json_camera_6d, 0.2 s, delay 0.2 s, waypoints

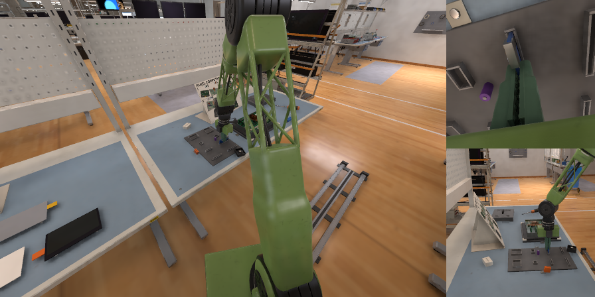R 4 -46 954, 0 75 66, 64 51 -57, 2. Base. Camera 618, 0 -75 -66
{"arm": {"position": [0.004, -0.046, 0.954], "rotation": [0.769, -0.424, 0.478, 0.639, 0.511, -0.575], "gripper": 0.002}, "base": [0.000, 0.000, 0.000]}

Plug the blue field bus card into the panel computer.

{"arm": {"position": [0.004, -0.069, 0.934], "rotation": [0.773, -0.420, 0.476, 0.635, 0.514, -0.577], "gripper": 0.000}, "base": [0.000, 0.000, 0.000]}
